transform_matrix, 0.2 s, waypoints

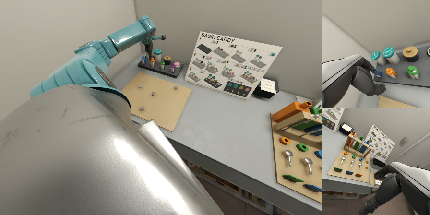R 460 -391 261, 0 0 -100, 100 0 0, 96, tips 15 -12 123, 21 106 124, 4 106 125. L 436 686 140, 0 0 -100, -33 -94 0, 21, tips 15 -22 125, 15 -72 126, 6 -43 74. Base. Camera 106 59 538, 32 47 -82, 83 -56 0
right matrix: -0.002 1.000 0.002 0.460 1.000 0.002 -0.005 -0.391 -0.005 0.002 -1.000 0.261; gripper: 0.096; thumb: 0.015 -0.012 0.123; index: 0.021 0.106 0.124; middle: 0.004 0.106 0.125
left matrix: 0.942 -0.334 0.000 0.436 -0.334 -0.942 0.005 0.686 -0.001 -0.005 -1.000 0.140; gripper: 0.021; thumb: 0.015 -0.022 0.125; index: 0.015 -0.072 0.126; middle: 0.006 -0.043 0.074
base: 0.000 0.000 0.000

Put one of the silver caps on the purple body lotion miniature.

right matrix: -0.001 1.000 0.010 0.461 1.000 0.001 -0.004 -0.391 -0.004 0.009 -1.000 0.261
left matrix: 0.903 -0.430 0.002 0.422 -0.430 -0.903 -0.006 0.675 0.005 0.004 -1.000 0.140; gripper: 0.020
